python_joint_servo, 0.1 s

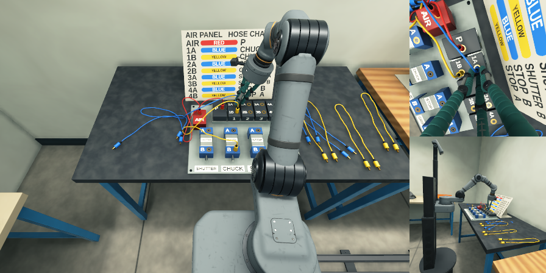R joints 3 4 35 88 -2 70 30, 629 18 77, 2 25 -97, 90 41 13, 16. Torso joints 715. Base. Head 0 55. Camera 12 169 688, 57 0 -82, 0 -100 0
arm.servo_j([0.054, 0.063, 0.608, 1.529, -0.036, 1.213, 0.522])
arm.gripper.move(0.016)
torso.move(0.715)
base.move(0.000, 0.000, 0.000)
head.move(-0.002, 0.960)

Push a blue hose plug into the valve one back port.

arm.servo_j([0.054, 0.065, 0.609, 1.530, -0.038, 1.207, 0.525])
arm.gripper.move(0.000)
